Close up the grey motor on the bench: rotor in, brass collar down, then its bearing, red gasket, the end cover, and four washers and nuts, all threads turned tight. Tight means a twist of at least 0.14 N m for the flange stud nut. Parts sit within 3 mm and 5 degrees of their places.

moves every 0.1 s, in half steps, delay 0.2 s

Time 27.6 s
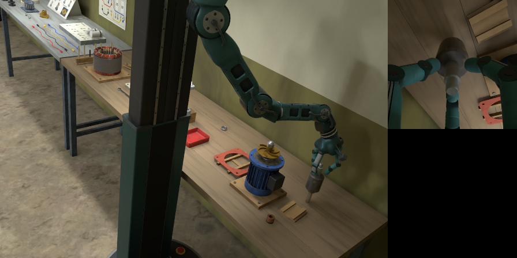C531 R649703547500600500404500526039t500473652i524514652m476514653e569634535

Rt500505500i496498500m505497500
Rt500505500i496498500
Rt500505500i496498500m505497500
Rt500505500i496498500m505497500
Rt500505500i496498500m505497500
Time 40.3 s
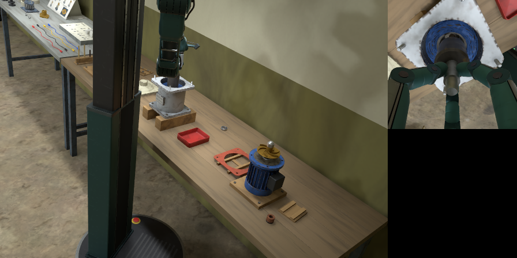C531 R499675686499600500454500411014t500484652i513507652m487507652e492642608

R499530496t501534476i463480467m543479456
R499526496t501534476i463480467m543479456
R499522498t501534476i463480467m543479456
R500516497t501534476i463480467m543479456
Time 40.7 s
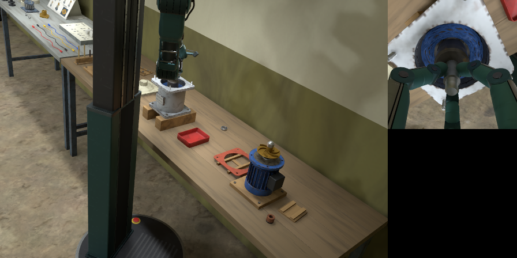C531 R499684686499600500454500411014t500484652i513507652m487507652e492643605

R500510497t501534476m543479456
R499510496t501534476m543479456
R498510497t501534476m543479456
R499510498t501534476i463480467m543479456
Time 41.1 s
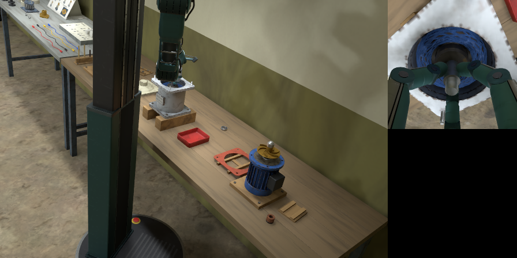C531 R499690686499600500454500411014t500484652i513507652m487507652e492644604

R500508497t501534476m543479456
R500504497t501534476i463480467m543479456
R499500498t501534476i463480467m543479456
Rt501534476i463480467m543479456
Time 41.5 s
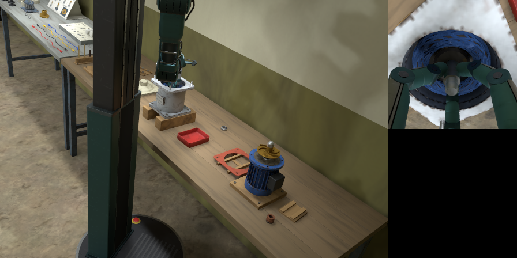C531 R499695686499600500454500411014t500484652i513507652m487507652e492644603

Rt501534476m543479456
Rt501534477i463480467m543479457
Rt501534477i463480467m543479457
R500500497t500518490i479488486m526488482
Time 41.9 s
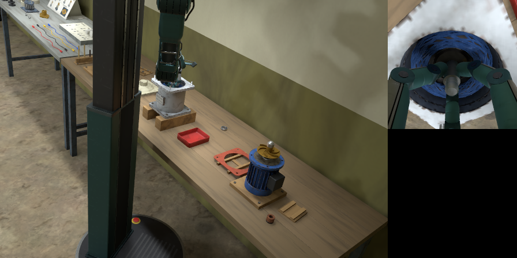C531 R499696686499600501454500411014t500484652i513507652m487507652e492644603

Rt500500499i499500500m501500500
Rt500499500i501500500m499500500
Rt500499500i501501500m499500500
Rt500499499i501501499m499500499
Rt500498499i502501499m499501499
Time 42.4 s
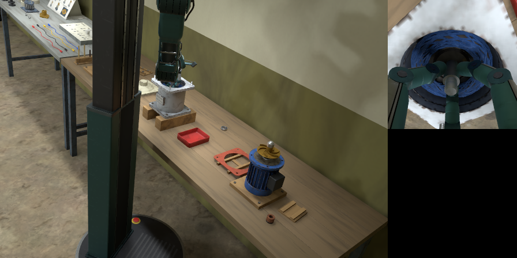C531 R499696686499600501454501411018t500482652i514508652m485508653e492644604

Rt500491500i508505500m492504499
Rt500488501i511507501m487507499
Rt500491501m490506500
hold
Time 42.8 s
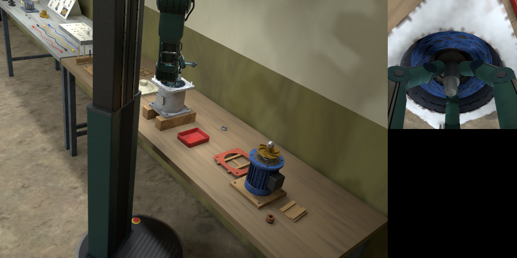C531 R499696686499600501454500411024t500479652i517510652m483510652e492644603

Rm499501501
Ri502501500
R500494500
R500484500i502501500
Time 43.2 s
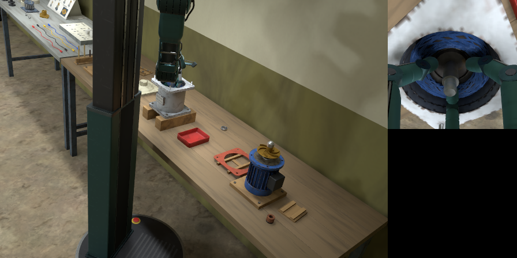C531 R499696685499600501454500411044t500470653i525515652m473516653e492644603

R500466500
R499444498
R500432500
R500428500
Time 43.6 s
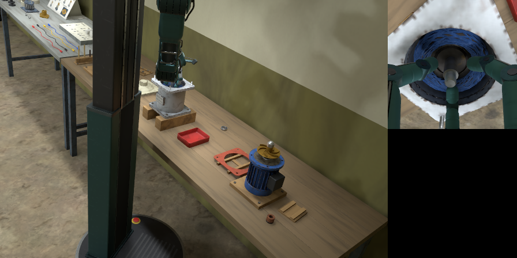C531 R499691685499600501454500411045t500470653i527516652m473516653e492644604

R500438500
R500456500i499500500
R502478499
R500492500
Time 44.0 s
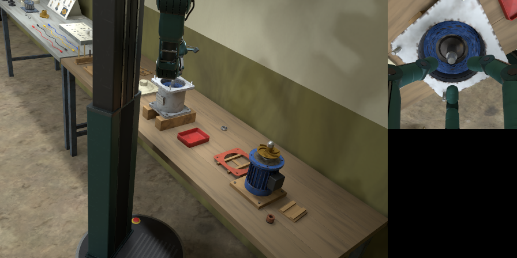C531 R499677685499600501454501411045t500470653i527516652m473516653e492642607

R500498500
hold
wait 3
R502500503
hold
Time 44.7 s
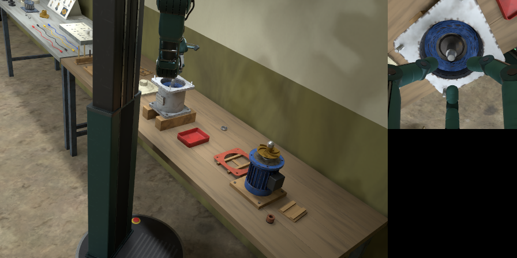C531 R499675685499600501454500411045t500470653i526515652m473516653e492642608

hold
hold
R511494501500504500500t500496500i503502500m497502500
R527486502500508500500
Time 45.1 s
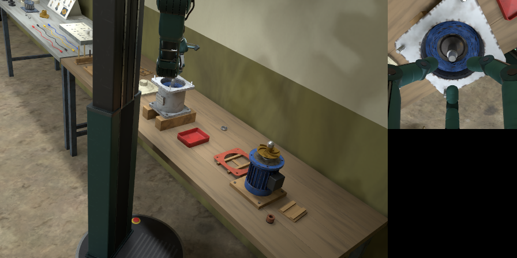C531 R499675686499600501454500411045t500470653i526515652m473516653e492642608

R554476504500516500500
R579472505500526500500
R601476500497534500500
R613488496497536500500
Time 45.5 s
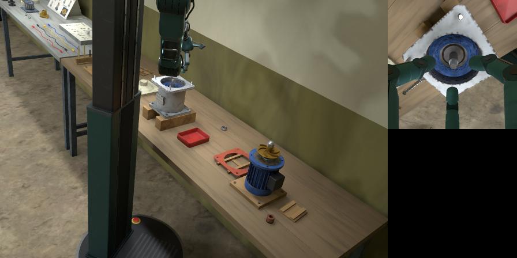C531 R508671686499600501446500416052t500466653i529517652m470517653e494641610

R618502493499534498500
R617516488499530498500
R612530485499524498500
R608544483500520497500
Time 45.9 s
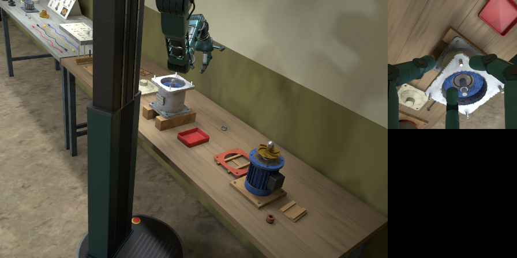C531 R532670686499600500427499432052t500466653i529517652m470517653e503637614

R603554479500514497500
R595562475500510497500
R582564472502506499500
R568560473502504499500
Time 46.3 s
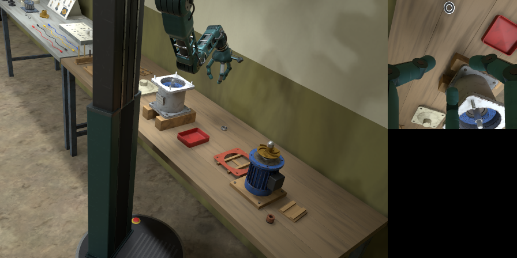C531 R553679682499600499419499442052t500466653i529517652m470517653e513635614

R547546479502504499500
R527528486
R511512494
R502502499502500499500
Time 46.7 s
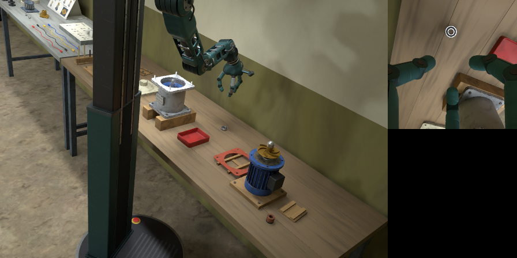C531 R569692676499600499416499446052t500466653i529517652m470517653e519635611

hold
hold
hold
R500508500e500508500
R500520500e500520500
